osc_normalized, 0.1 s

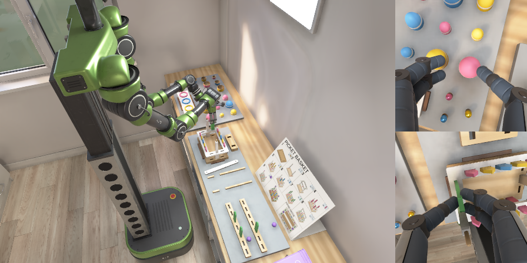R 506 176 928, 1 -13 -99, -6 -99 13, 1, tips 0 -10 145, 12 7 147, -12 8 146. L 530 367 904, 45 18 -88, 16 -98 -12, 43, tips 0 31 145, 12 -30 146, -12 -29 146. Base. Camera 178 -983 2070, 13 69 -71, 96 -26 -7

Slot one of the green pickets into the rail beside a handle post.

[0.000, 0.001, -0.063, 0.000, 0.000, 0.000, 1.00, 0.000, 0.000, 0.000, 0.000, 0.000, 0.000, 0.000, 0.000, 0.000, 0.000, 0.000, 0.000, 0.000, 0.000, 0.000, 0.31, 0.000, 0.000, 0.000, 0.000, 0.000, 0.000, 0.000, 0.000, 0.000, 0.000, 0.000, 0.000]
